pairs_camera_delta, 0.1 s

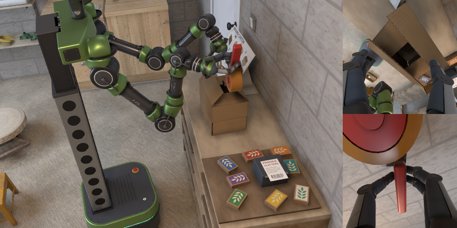R 270 -222 1448, 98 -17 8, -19 -82 54, 16, tips 0 -16 144, 12 17 146, -12 16 146. L 240 -240 1732, 8 79 61, 77 34 -53, 126, tips 0 75 146, 12 -74 147, -12 -74 146. Base. Camera 1193, -8 -79 -61

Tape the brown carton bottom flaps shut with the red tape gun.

R: position x=+15 y=+75 z=-37 rotation rx=+12.0 ry=-2.0 rz=+1.1 grip=-15 thumb thumb_x=+0 thumb_y=+19 thumb_z=-8 index index_x=+0 index_y=-19 index_z=-8 middle middle_x=+0 middle_y=-17 middle_z=-7 | L: position x=+0 y=+0 z=+0 rotation rx=+0.0 ry=+0.0 rz=-0.1 thumb thumb_x=+0 thumb_y=-1 thumb_z=+0 index index_x=+0 index_y=+0 index_z=+0 middle middle_x=+0 middle_y=+0 middle_z=+0 | base forward=+0 left=+0 turn_left=+0.0
